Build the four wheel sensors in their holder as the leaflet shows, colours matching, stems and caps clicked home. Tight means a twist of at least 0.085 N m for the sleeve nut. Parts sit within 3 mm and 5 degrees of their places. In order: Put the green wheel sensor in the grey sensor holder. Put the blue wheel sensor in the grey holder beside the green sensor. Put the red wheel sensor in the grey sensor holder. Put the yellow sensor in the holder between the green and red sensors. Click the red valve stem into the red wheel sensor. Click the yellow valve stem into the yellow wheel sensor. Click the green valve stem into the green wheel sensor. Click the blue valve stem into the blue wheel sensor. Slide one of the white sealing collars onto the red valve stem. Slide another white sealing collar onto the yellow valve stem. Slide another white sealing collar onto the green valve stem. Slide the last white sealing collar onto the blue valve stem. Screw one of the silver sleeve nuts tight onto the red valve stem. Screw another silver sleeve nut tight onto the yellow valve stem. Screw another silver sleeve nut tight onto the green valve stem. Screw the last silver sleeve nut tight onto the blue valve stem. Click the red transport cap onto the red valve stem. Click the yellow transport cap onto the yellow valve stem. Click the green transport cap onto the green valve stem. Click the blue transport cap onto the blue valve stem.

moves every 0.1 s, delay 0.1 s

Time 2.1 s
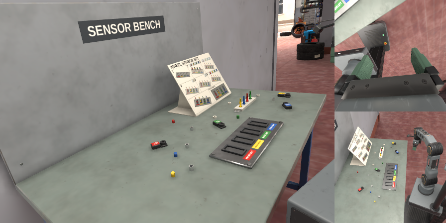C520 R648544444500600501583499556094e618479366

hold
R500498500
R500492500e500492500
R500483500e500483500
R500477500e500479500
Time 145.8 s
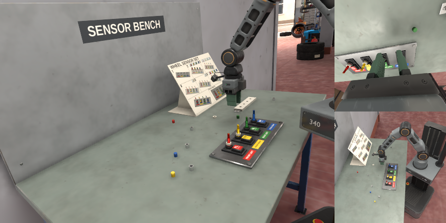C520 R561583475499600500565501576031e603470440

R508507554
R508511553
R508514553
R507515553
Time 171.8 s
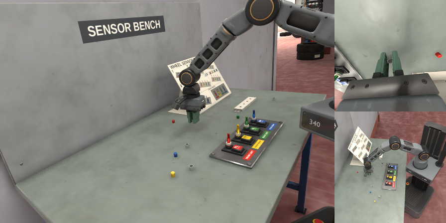C520 R518594469499600501416498554013e577495440

R523474459500474499500
R525478457499473499500
R525482456499472499500
R526488454500471500500
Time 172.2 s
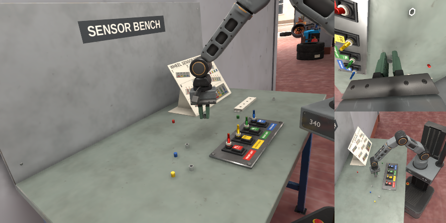C520 R528584450499600501401499517013e585478429

R527493453500471500500
R526497455499472499500
R523501459499474499500
R516508471500481499500
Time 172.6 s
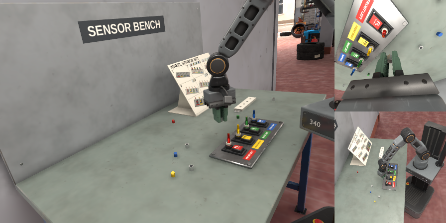C520 R537581432499600501402499478013e593469419

R509513483500489500500
R504513493499495500500
R502508498
R500504499
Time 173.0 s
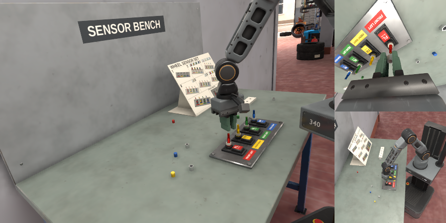C520 R542586423499600500409500459013e593468415

hold
hold
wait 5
R500500501
R500502501
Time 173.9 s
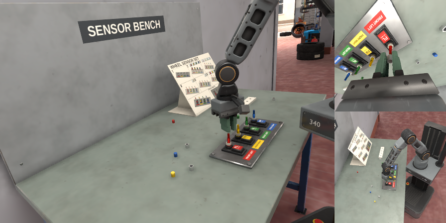C520 R542587423499600500409499459013e592469415

R500504500
R500505500
R500505500
R500505500
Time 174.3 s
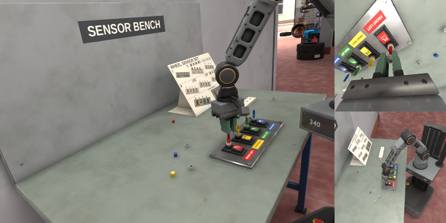C520 R542588423499600500409499459013e591470415

R500506500
R500506500
R500505500
R500505500
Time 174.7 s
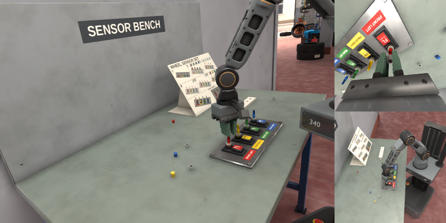C520 R542591423499600500409499459013e589471416

R500505500
R500505500
R500505500
R500505500
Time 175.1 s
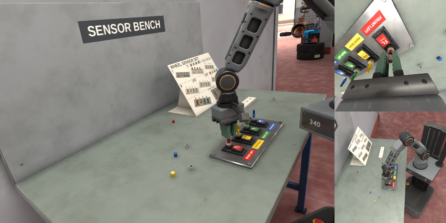C520 R542593423499600500409499459013e588472416

R500505500
R500506500
R500506500
R500504500
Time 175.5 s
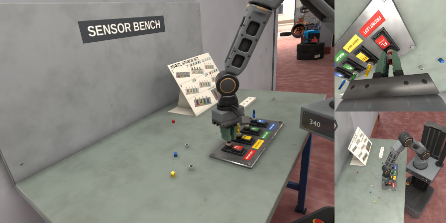C520 R542596423499600500409500459013e586474416

R500503500
R500503500
hold
R500501500
